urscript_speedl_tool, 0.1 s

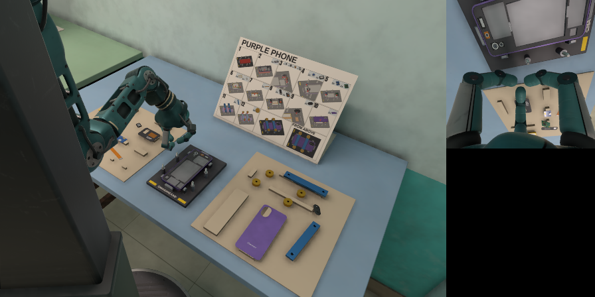R -115 664 724, 1 100 0, -97 1 -23, 14, tips 0 -15 136, 13 8 136, -13 8 136. Base. Camera 719, 4 68 73, 100 -6 0

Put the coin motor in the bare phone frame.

speedl(in_tool([-0.140, 0.224, 0.005, 0.00, 0.04, -1.14]), a=5)
rq_move(230)
set_thumb([0.000, 0.000, 0.000])
set_index([0.000, 0.000, 0.000])
set_middle([0.000, 0.000, 0.000])
set_base([0.000, 0.000, 0.00])
